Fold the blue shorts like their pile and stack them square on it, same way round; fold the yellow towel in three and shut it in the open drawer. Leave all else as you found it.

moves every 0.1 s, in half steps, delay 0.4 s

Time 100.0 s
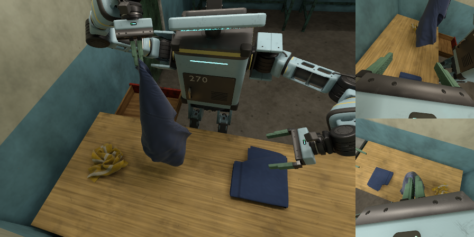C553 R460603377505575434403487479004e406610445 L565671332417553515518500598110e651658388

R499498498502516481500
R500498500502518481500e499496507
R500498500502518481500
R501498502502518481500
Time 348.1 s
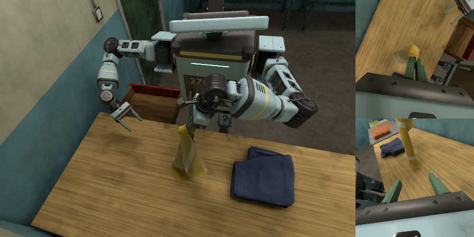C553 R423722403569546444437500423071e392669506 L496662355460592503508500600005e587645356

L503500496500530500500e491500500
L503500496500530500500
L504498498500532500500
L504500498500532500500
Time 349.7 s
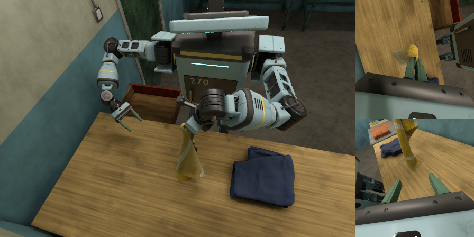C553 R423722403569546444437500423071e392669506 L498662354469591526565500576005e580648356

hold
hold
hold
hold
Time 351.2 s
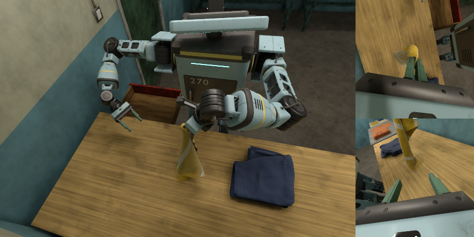C553 R423722403569546444437500423071e392669506 L498662354469591526565500576005e580648356

L500498500500472500500e518490500
L501498502500472500500
L501500502500474500500
L500500500501474502500
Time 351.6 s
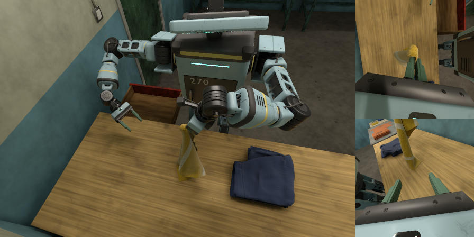C553 R423722403569546444437500423071e392669506 L497662354465591520550500587005e583648356

L500500500501472502500
L501500502500472500500
L501500502500472500500
L501498502498474501500
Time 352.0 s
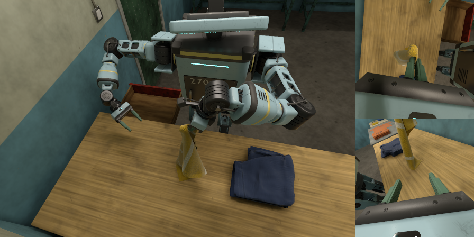C553 R423722403569546444437500423071e392669506 L498662355462592513531500595005e586646356

L501498502500474500500
L500500500500472500500
L500502500500474500500
L501500502500474500500
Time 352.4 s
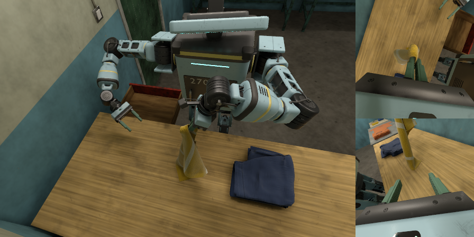C553 R423722403569546444437500423071e392669506 L498662355460591504510500599005e589645356

L501498502500474500500e505484504
L502498499500484500500
hold
hold
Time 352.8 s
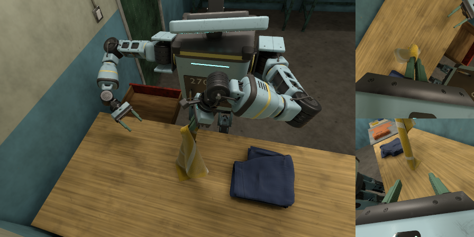C553 R423722403569546444437500423071e392669506 L498662355460591495488500599005e590643357

L500500500
hold
hold
hold
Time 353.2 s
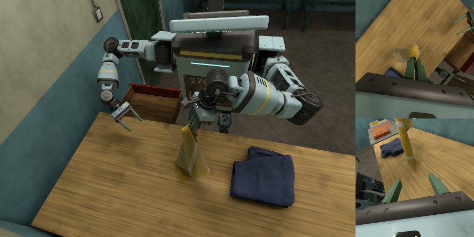C553 R423722403569546444437500423071e391669506 L498662355460591491478500598005e590642357

hold
hold
hold
hold
hold
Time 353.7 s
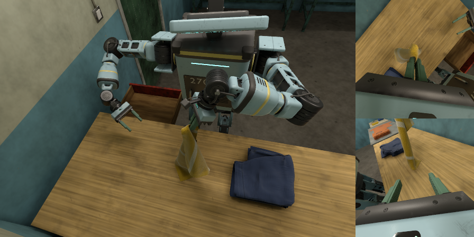C553 R423722403569546444437500423071e391669506 L498662355460591491478500598005e590642357

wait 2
R499498498
R497498499499498503500
R495498498500496504500
R495498498500496504500
R494496496501496506500
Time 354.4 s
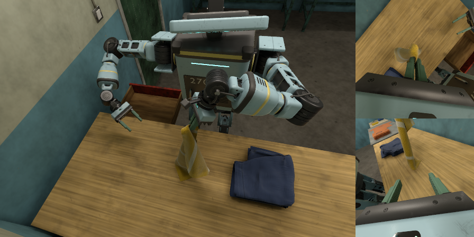C553 R423722403569546444437500423071e392669506 L498662355460591491478500598005e590642357

R492494497501496506500e495488491
R491494496501494506500
R493494495500494509500e494484488
R492492493500492509500e493484486
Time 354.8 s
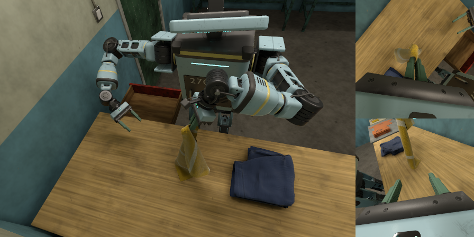C553 R422721403569547445438499421071e391668505 L498662355460591491478500598005e590642357

R492492493500492509500e493486481
R492492488501490511500e492486480
R494490488501490511500e493486477
R495488487500488509500e493488474
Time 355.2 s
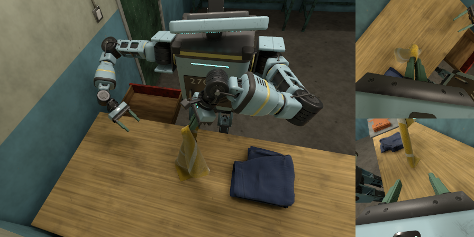C553 R420720402568552449442495418071e389665501 L498662355460591491478500598005e590642357

R499492485500488509500e489494474
R500490482498488510500e489492470
R502490481500486509500
R505490479500486509500
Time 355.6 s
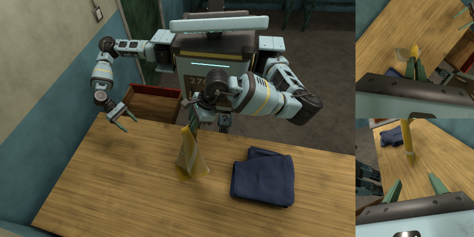C553 R418718399568557453448492415071e388662498 L498662355460591491478500598005e590642357

R506490477497486508500
R508490476498486505500
R512490476498486505500
R514490475496486506500e496506466
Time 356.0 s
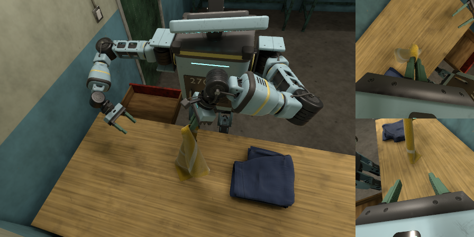C553 R418716396568562460458489410071e386661492 L498662355460591491478500598005e590642357

R514492475497488504500e497516468
R515496477498488501500e498528470
R516494474496488500500e500530469
R516496474495488498500e501532470
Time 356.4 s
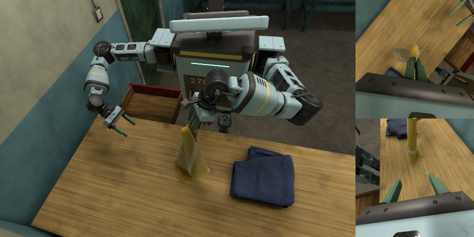C553 R420714390569565467469486406071e385661484 L498662355460591491478500598005e590642357

R513496478494490496500e502534474
R510496479495494496500e504536482
R509500482495496496500e505536484
R506502486495496496500e507540487
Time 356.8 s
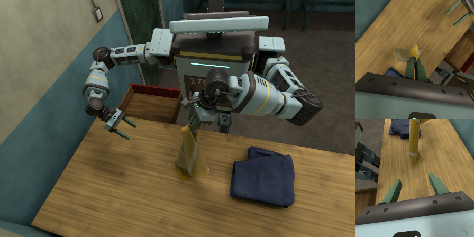C553 R423712385571565472478483404071e384665477 L498662355460591491478500598005e590642357

R501502488496498493500e509544491
R495504491495500491500e511546495
R493506495495502491500e513546500
R488510499498504492500e513546504
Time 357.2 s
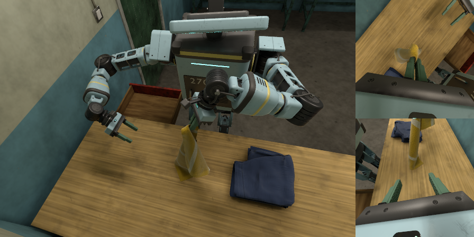C553 R426712380574562474483480404071e385673472 L498662355460591491478500598005e590642357

R481512503498506492500e516546510
R477518507500508491500e518546513
R472514512500510491500e519542519
R471522517502512490500e520542521
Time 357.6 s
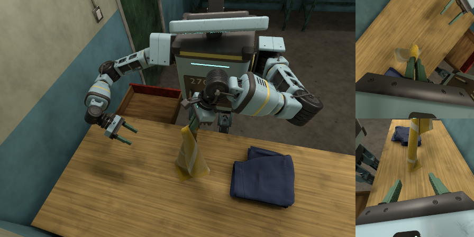C553 R425713378578556472482478404071e387683471 L498662355460591491478500598005e590642357

R466522522500512491500e520540526
R462522526501514493500e521536528
R459528530503514492500e522534529
R459526534504514491500e521530532
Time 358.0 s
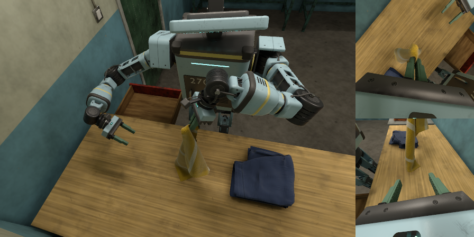C553 R420716380579551467475479406071e391693474 L498662355460591491478500598005e590642357

R459530539505516493500e522528534
R459528543504516495500e523524536
R460524545504516495500e523520536
R462528549506516495500e522518534
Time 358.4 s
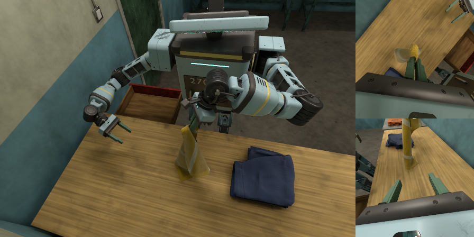C553 R412721386579546459463482409071e396701480 L498662355460591491478500598005e590642357

R464528548506514495500e519514533
R465524550507514496500e519512533
R468522548507514496500e518510531
R472518546505512497500e517506529
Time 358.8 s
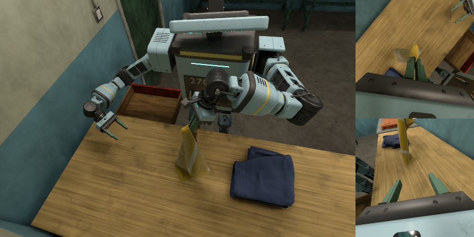C553 R403727395575544451451487414071e401707488 L498662355460591491478500598005e590642357

R474518545505510497500e516504528
R477516543506510499500e515504524
R482514539506510499500
R483510533504508498500
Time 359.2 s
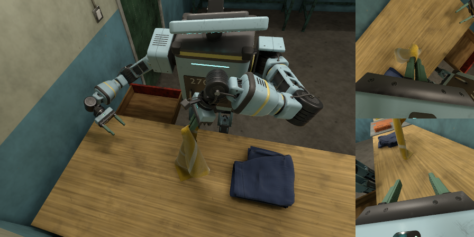C553 R395733406571544445441493419071e405710495 L498662355460591491478500598005e590642357

R485510528504506498500
R489508522502506499500
R493506517503504501500
R495502512
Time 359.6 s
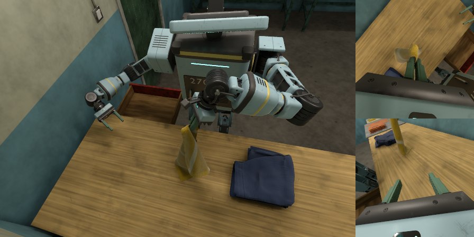C553 R390736416567546441435497424071e409711501 L498662355460591491478500598005e590642357

hold
hold
hold
hold
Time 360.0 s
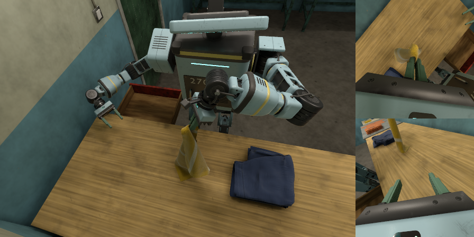C553 R387738421564547439432499427071e410710504 L498662355460591491478500598005e590642357

hold
R500494500
R500492500
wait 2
L482502509499500503500
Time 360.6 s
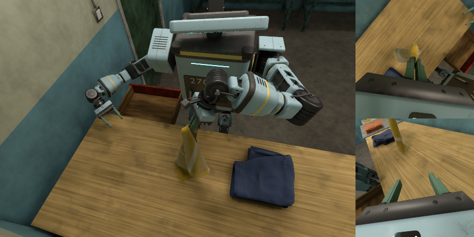C553 R387738422564547440432499427071e410710505 L498662355460591491478500598005e590642357

L464506518498500505500
L457508522498502505500
L458506519498502505500
L458506519498502505500
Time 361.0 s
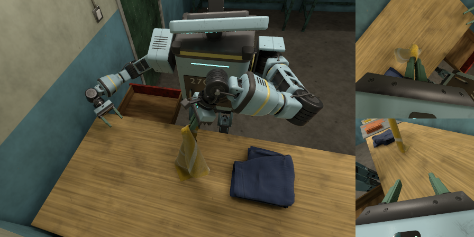C553 R387737422564547440432499427071e410710505 L498662355460591491478500598005e590642357

L459506521499502507500
L459506521499502507500
L461504520499502507500
L458504519498502505500
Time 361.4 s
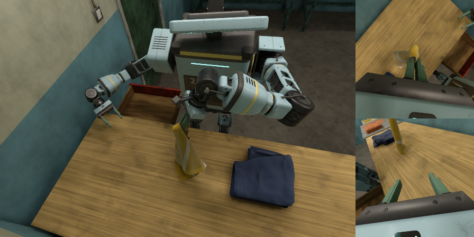C553 R386737422564547440432499427071e410710505 L488663360457590491480500598005e584642357

L458506519498502505500e470496507
L459506521499502507500e471496506
L461504520499502507500
L461506520498502505500
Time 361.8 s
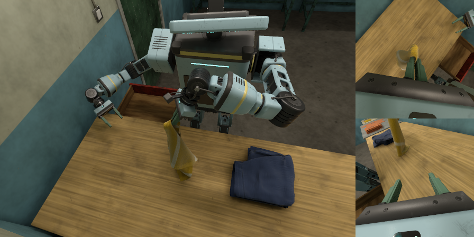C553 R387737422564547440432499427071e410710505 L479665364452587491482500598005e577644357

L459506521498502505500
L457506522499502507500
L461506520499502507500
L464506518499502507500
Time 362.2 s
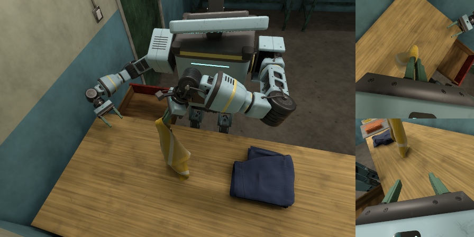C553 R387737422564547440432499427071e410710505 L470666369448585491483500599005e571643358

L469508518499502507500
L472510519499504507500
L471510517499504507500
L471510517499504507500
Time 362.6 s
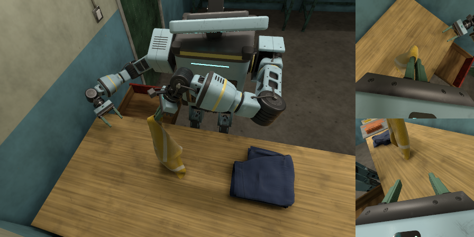C553 R387737422564547440432499427071e410710505 L461667373444583491485500599005e564645360

L471510517499504507500
L472510519500504509500
L471510517500504509500
L471510517499504507500e483504506
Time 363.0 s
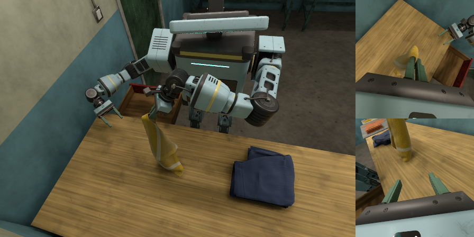C553 R387737422564547440432499427071e410710505 L454670377440580492487500599005e559647361

L472508519499504507500
L472508519500504509500
L470510520500504509500
L471510517499502507500
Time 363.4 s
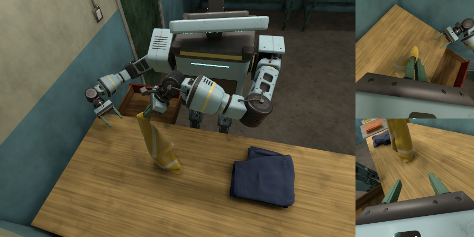C553 R387737422564547440432499427071e410710505 L448672381435576494490500599005e555650363

L471508517499502507500
L472510519499504507500
L472510519499504507500
L471510517500504509500
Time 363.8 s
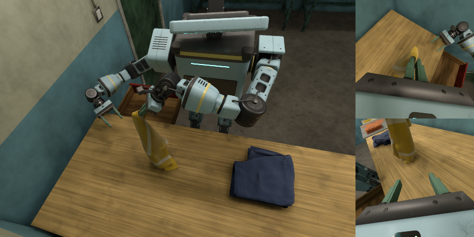C553 R387737422564547440432499427071e410710505 L441674385431572495493499600005e551652364

L471508517498504510500
L472510519499504507500
L472508519499504507500
L472508519499504507500
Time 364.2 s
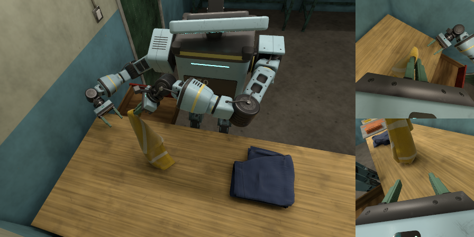C553 R387737422564547440432499427071e410710505 L435676389427568496495500600005e546654367

L474508515499504507500
L485506510
L495502503
hold
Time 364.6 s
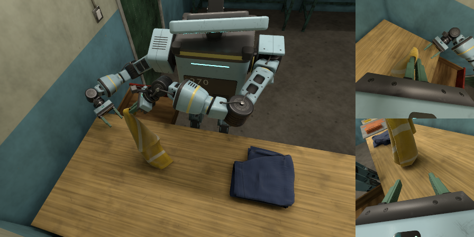C553 R387737422564547440432499427071e410710505 L428678393423564498498500600005e542657369

hold
hold
hold
hold
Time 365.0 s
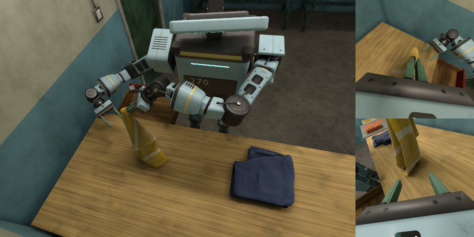C553 R387737422564547440432499427071e410710505 L425679395421562499499500600005e540659371

hold
hold
hold
hold
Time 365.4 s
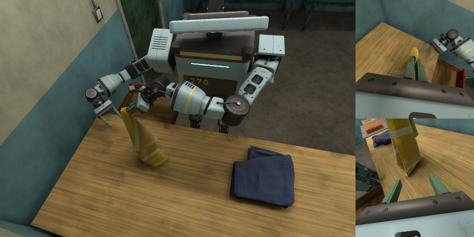C553 R387737422564547440432499427071e410710505 L425679395421562499499500600005e540659371

hold
hold
hold
hold
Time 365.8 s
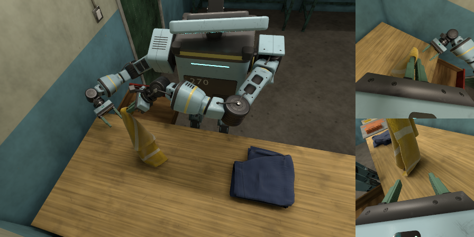C553 R387737422564547440432499427071e410710505 L425679395421562499499500600005e540659371

hold
hold
hold
hold
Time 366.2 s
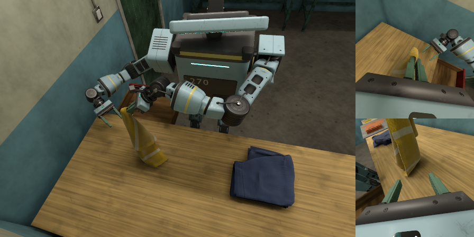C553 R387737422564547440432499427071e410710505 L425679395421562499499500600005e540659371

hold
hold
hold
hold
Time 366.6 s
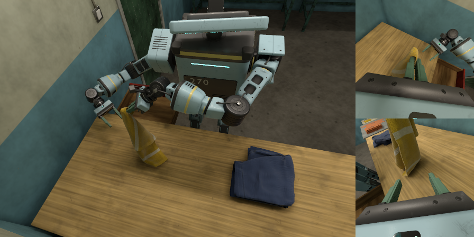C553 R387737422564547440432499427071e410710505 L425679395421562499499500600005e540659371

hold
hold
hold
hold
hold
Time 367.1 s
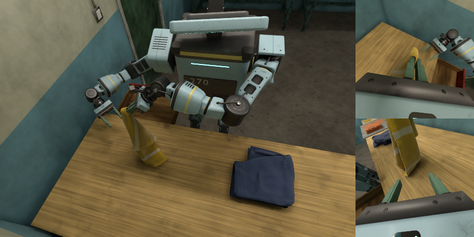C553 R387737422564547440432499427071e410710505 L425679395421562499499500600005e540659371

hold
hold
hold
hold
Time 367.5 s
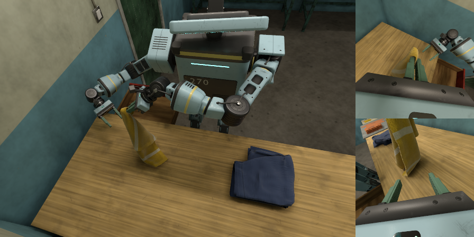C553 R387737422564547440432499427071e410710505 L425679395421562499499500600005e540659371

hold
hold
hold
hold
hold
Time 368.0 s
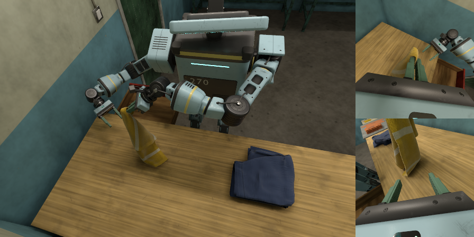C553 R387737422564547440432499427071e410710505 L425679395421562499499500600005e540659371

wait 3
R509504500497504499497 L505488493500494500500
R518508500497508499500 L510476484500490500500e505476497
R521512501500510500500 L511470481501488497500
R519512502500510500500 L511470481501488497500
R519514502500510500500 L510472479501488497500
R520514503500510500500 L510470479499486498500
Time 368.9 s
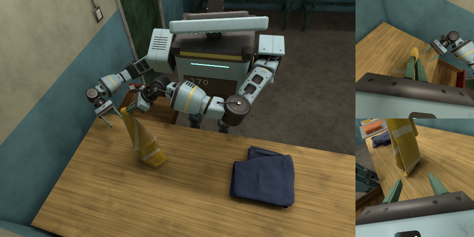C553 R388738422563546437430499429068e413712506 L426677393422562496495500600005e541657370

R520514503500510500500 L511470481499486498500
R519514502500508500497 L509470482500488500500
R519514502502508499500 L509470482502488499500
R519514502502510499500 L510472479501486497500
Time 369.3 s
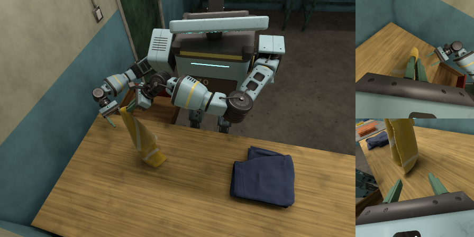C553 R392740422558546433425499434068e417714509 L428671389423564490487500599005e541653370

R520514503500510500500 L511470481501486497500
R520514503499508498500 L511470481501486497500
R519514502499508498500 L511470481499486498500
R519514502500510500500 L511472481499488498500
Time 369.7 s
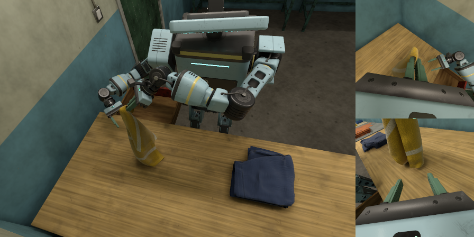C553 R396744423553547430420499439065e423716513 L430665385425564483477500597005e542649370

R521514502500510500500 L511472481501488497500
R519512502500508500500 L509474482501488497500
R510508502 L504484491500492500500
R503502501 L501494497
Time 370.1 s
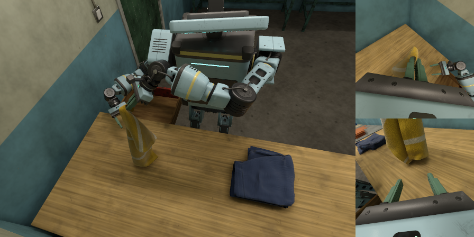C553 R401747423549546426416500445065e429719516 L433658381429566476468500595005e542644371

hold
hold
hold
hold
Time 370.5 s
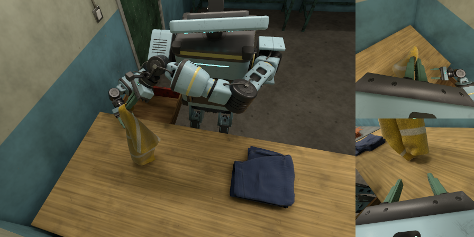C553 R404749424545546423414500449065e435720518 L434654378431567471461500592005e542640372

R501502502 L499500498
R501504502
hold
hold
